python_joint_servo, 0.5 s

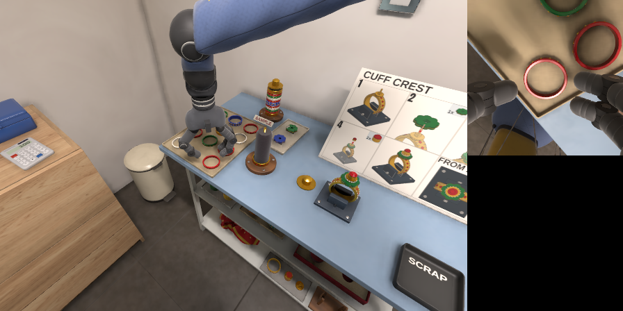R joints 118 -3 -109 105 -64 21 -102, 587 234 50, 0 -1 -100, 50 -87 1, 57, tips 0 -40 165, 15 39 167, -15 39 167. Torso joints 514. Camera 134 22 532, 68 20 -71, 28 -96 0
arm.servo_j([2.051, -0.057, -1.895, 1.831, -1.119, 0.372, -1.774])
arm.gripper.move(0.057)
arm.move_thumb(0.000, -0.040, 0.165)
arm.move_index(0.015, 0.039, 0.167)
arm.move_middle(-0.015, 0.039, 0.167)
torso.move(0.514)

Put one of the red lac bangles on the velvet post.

arm.servo_j([2.010, -0.069, -1.923, 1.828, -1.103, 0.327, -1.772])
arm.move_thumb(0.000, -0.041, 0.166)
